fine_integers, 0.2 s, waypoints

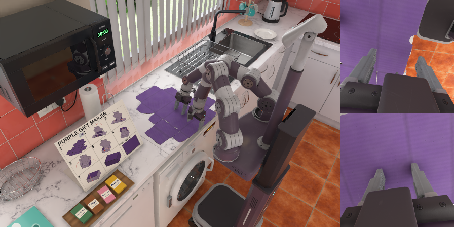R 532 -2 928, 0 30 -95, 100 -1 0, 55. L 365 46 960, 7 0 -100, -100 0 -7, 80. Base. Camera -305 1007 2137, 49 -54 -69, -72 -69 2
53209,-245,92839,-20648,-20487,-3216,5502,36533,4621,95991,-21818,21837,-805,8000,0,0,0

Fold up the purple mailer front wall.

53347,-203,92163,-20617,-20387,-3247,5505,36726,4779,92340,-21828,21846,-798,8000,5,-7,4
